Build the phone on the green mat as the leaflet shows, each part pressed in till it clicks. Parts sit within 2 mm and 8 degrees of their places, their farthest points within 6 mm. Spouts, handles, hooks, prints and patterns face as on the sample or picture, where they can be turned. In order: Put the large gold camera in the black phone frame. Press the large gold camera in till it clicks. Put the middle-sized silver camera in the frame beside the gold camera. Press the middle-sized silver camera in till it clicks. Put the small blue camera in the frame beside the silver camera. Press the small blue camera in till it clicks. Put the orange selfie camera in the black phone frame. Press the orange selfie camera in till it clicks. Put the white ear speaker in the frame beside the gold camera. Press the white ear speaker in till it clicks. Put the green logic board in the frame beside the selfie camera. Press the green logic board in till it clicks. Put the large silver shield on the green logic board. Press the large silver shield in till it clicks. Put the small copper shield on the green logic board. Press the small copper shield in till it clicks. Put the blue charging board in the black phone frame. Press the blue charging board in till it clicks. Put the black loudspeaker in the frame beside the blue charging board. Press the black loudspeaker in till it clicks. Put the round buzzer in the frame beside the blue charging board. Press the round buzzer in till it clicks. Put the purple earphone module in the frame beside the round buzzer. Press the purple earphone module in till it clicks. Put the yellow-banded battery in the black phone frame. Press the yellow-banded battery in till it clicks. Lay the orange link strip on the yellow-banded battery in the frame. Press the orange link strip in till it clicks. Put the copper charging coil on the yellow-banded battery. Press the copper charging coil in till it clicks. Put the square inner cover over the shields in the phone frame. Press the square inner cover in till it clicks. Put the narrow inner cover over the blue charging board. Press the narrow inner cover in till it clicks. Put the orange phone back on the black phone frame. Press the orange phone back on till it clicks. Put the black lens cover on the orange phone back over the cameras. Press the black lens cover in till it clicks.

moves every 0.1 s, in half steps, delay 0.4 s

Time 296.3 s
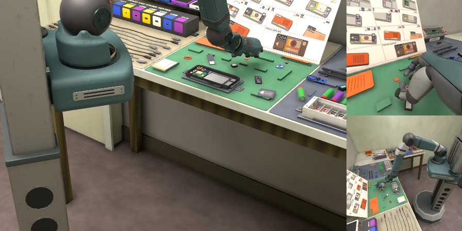C531 R555687658496574567600497509009t518530606i518564608m506543574e502571590

R506510523500498500500
R509518541
R506522534500498500500
R502518512
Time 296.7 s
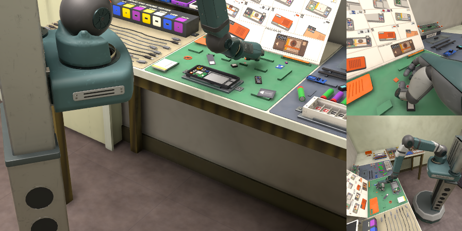C531 R556688658498569572600499504009t518530606i518564608m506543574e503574591

R500510500
hold
R500502500500500500500
hold
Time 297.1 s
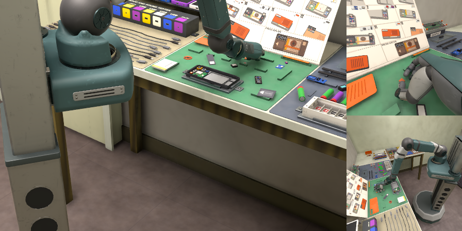C531 R557692664496569572600499506009t518530606i518564608m506543574e503579593

R502500498t500505500i501495500
hold
Ri500495500
Ri500495500
Rt500501500i500495500
